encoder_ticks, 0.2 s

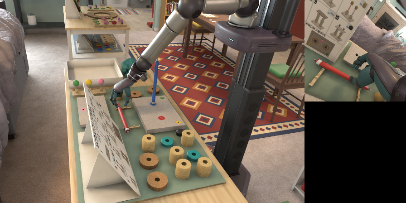R joints -17 90 -31 76 -36 -30 68, 647 -6 97, 1 8 -100, 100 -2 1, 28, tips 15 25 125, 23 68 126, 6 69 125, -10 40 66, -21 39 60. Torso joints 935. Base. Camera 881 1063 773, -30 -81 -51, -95 31 8
1853,3067,1700,2912,1635,1711,2826,28,15,25,125,23,68,126,6,69,125,-10,40,66,-21,39,60,935,0,0,2048

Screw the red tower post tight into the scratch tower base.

1844,3079,1685,2908,1617,1701,2857,29,15,25,125,23,69,126,6,69,125,-10,40,66,-21,39,59,936,0,0,2048
